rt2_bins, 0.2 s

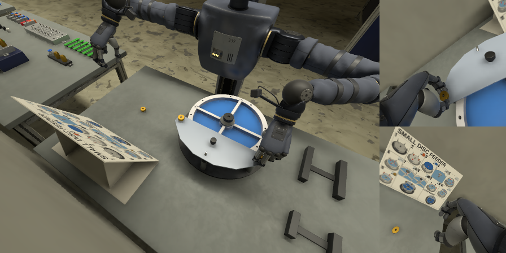R 439 -350 242, 0 0 -100, 98 -20 0, 36, tips 15 21 124, 24 72 125, 6 72 125, -10 40 66, -22 39 60. L 462 299 130, -1 0 -100, -100 -8 1, 17, tips 17 -33 123, 24 -65 125, 6 -65 124, -10 -40 62, -21 -39 56. Base. Camera 815 230 641, -52 -30 -80, -51 86 1

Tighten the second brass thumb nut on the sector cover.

0 128 128 128 128 128 128 160 128 128 128 128 128 128 128 128 128 128 128 128 128 128 128 128 129 128 128 127 59 248 128 127 128 128 128 128 128 128 128 128 128 127 128 128 127 128 128 128
